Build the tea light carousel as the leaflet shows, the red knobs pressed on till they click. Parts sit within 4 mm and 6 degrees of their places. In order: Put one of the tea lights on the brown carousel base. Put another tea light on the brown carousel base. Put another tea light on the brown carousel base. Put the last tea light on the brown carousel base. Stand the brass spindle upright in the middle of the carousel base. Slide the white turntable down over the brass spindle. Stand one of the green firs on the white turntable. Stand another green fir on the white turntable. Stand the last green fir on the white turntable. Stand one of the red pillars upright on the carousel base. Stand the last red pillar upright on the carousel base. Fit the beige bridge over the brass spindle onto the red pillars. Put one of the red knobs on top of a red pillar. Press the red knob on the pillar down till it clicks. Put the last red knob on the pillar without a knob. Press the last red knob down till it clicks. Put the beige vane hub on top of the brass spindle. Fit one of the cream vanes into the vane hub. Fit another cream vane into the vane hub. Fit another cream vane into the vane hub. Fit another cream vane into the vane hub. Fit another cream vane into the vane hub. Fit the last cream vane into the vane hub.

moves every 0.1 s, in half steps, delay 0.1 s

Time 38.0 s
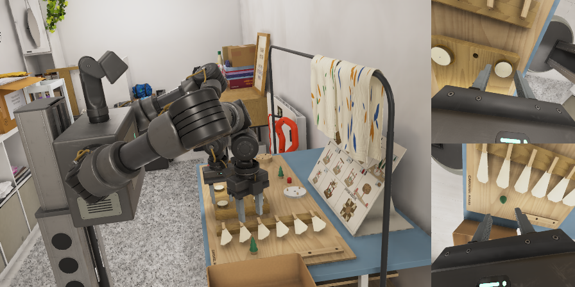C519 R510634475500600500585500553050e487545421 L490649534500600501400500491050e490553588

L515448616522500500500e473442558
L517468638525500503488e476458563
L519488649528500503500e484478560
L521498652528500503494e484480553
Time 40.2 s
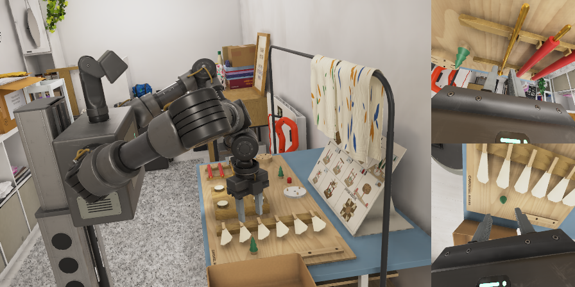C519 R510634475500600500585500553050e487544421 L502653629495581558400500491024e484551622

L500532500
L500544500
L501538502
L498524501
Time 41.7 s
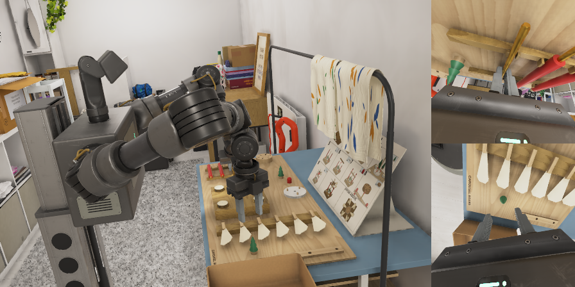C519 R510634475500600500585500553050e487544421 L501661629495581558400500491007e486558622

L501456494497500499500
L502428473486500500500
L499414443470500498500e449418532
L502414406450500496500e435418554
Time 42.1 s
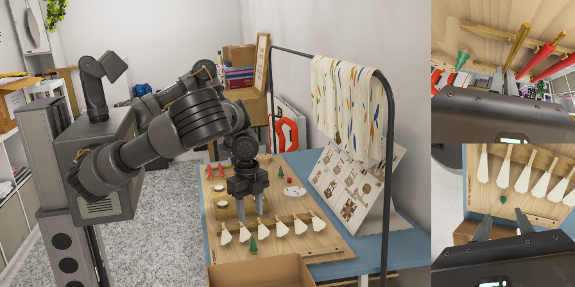C519 R510634475500600500585500553050e487544421 L502650625496586551400500491007e481548625

L501426379433500495500e430442573
L503438356420500494500e434474590
L505446348413500494500e443504593
L504452343411500495500e454532591
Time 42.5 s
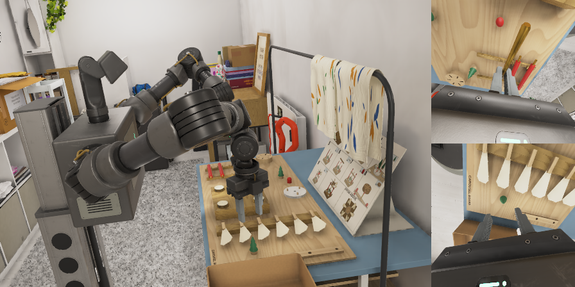C519 R510633475500600500585500553050e487544421 L503637599500600505400501491007e469541640

L504454339409500494500e465558586
L503458337407500493500e479582578
L502460340407500493500e492598565
L503466349413500494500
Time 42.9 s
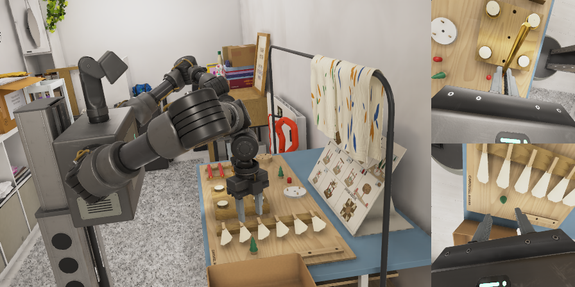C519 R510633475500600500585500553050e487544421 L504629569505586449400500491007e464553654

L504476369423500495500
L502494411445500495500
L501508450467500497500
L499510479485500498500
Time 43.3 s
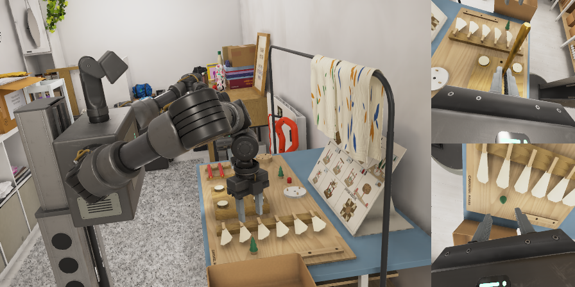C519 R510634475500600500585500553050e487545421 L504627550507561421400501492007e466570658

L500506493
hold
hold
hold
L500502500
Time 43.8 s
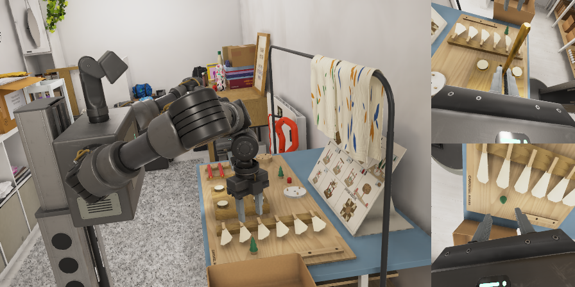C519 R510634475500600500585500553050e487545421 L504628549507559419400501491007e467572658

L498506501498500501500
L498510501
L499512503
L501512502
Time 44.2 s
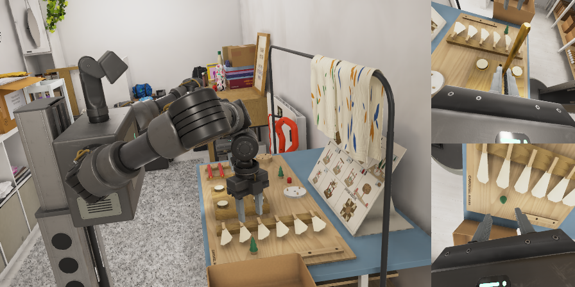C519 R510634475500600500585500553050e487545421 L504630549507558419400500492007e467574658

L500512500
L499512498
L499512498
L500512500
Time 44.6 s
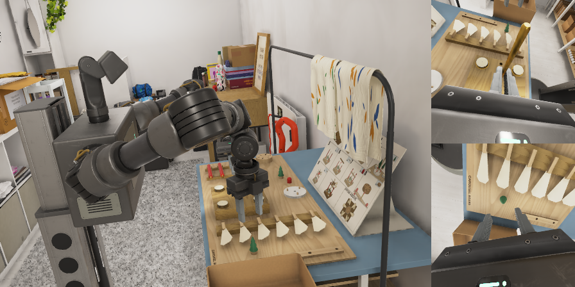C519 R510634475500600500585500553050e487545421 L504632549507558419400500492007e467575658

L500512500
L500512500e502500499
L500510500
hold
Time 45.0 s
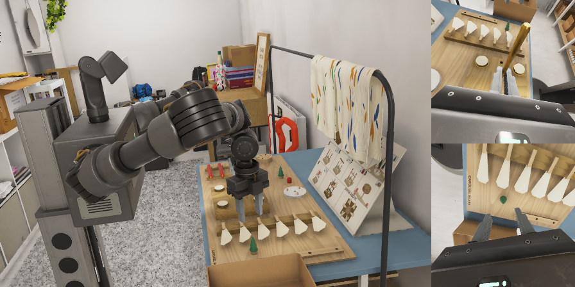C519 R510634475500600500585500553050e487545421 L504635549507558419400500492007e468576658

L500500500
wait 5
L500500500500500500512
hold
hold
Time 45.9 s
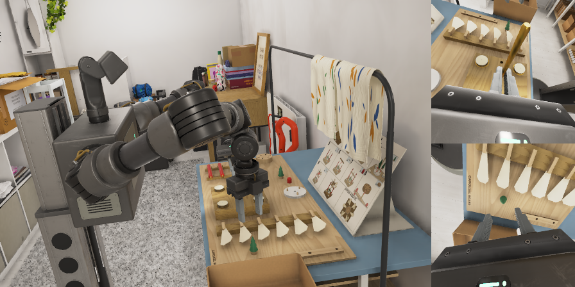C519 R510634475500600500585500553050e487545421 L504635549507558419400500492014e467576658

hold
hold
L498492508
L499480524
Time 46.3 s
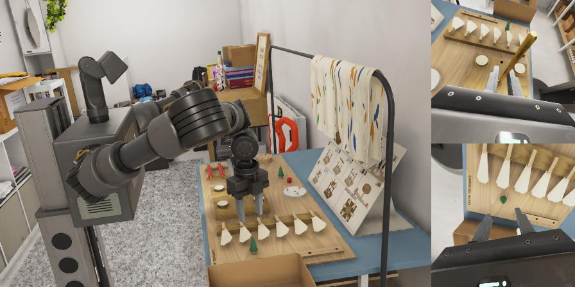C519 R510634475500600500585500553050e487545421 L504635549507558419400500492019e467576658

L505468544504504491500
L517464560511508476511
L538472559522518457500
L558486546534526438524
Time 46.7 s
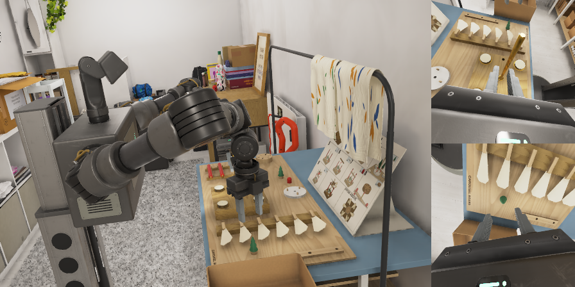C519 R510634475500600500585500553050e487545421 L506629558510561421401510495030e461570663

L574504526541534426500e521448465
L581514515546538423523
L581522508551540427500
L579524504555540429523
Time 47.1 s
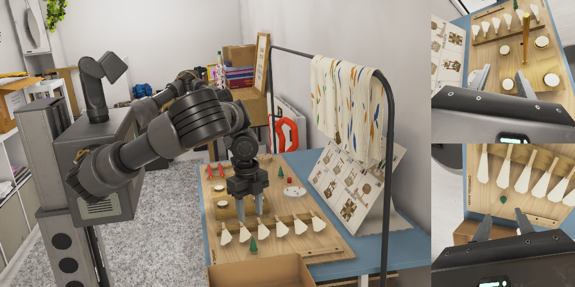C519 R510634475500600500585500553050e487545421 L520630564525572436418551525067e466562655

L580528499557542430500
L581532496560544433517e549472424
L582534495563544439500
L583536492567544441504
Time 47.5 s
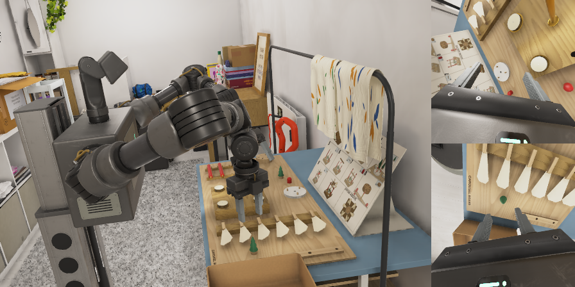C519 R510634475500600500585500553050e487545421 L535635564543578455458562566098e475557642

L582542490570544446500
L581548489572544449500e554518406
L575552488571540455500e550534411
L568558487567536460500e546552420
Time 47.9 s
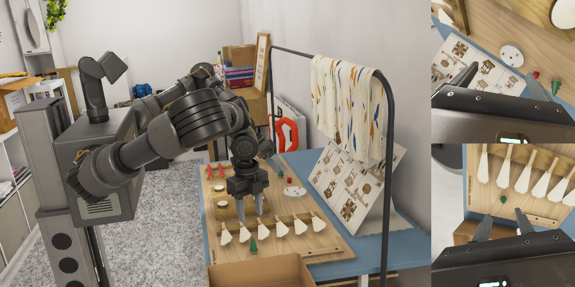C519 R510634475500600500585500553050e487545421 L551643562560576476500531595102e485559625

L550556489551526472500e536552437
L527550494530514483500e523550466
L510536496e511538491
hold
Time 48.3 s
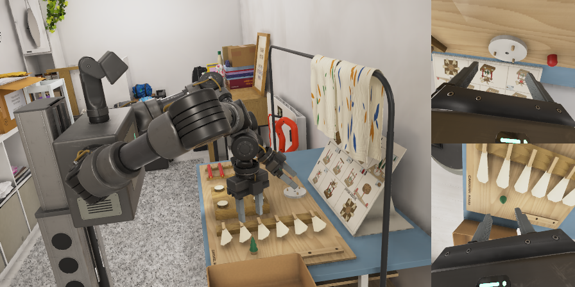C519 R510634475500600500585500553050e487545421 L560653561569571488517500599102e490568617

hold
hold
L500502500
L501514502
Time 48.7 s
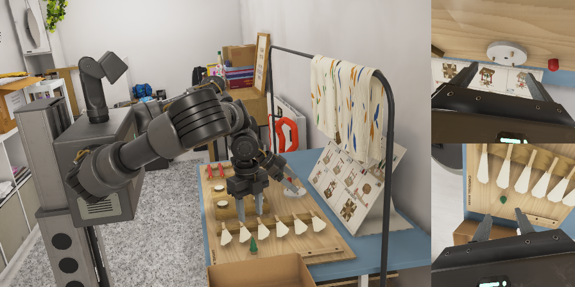C519 R510634475500600500585500553050e487545421 L560654561570571488517500599102e490569617

L499528503
L498536501
L498534501
L500520500
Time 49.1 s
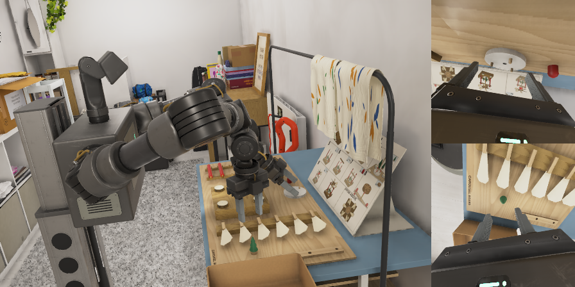C519 R510634475500600500585500553050e487545421 L560659561570571488517500599102e491573617

hold
hold
L500500500500500500466
hold
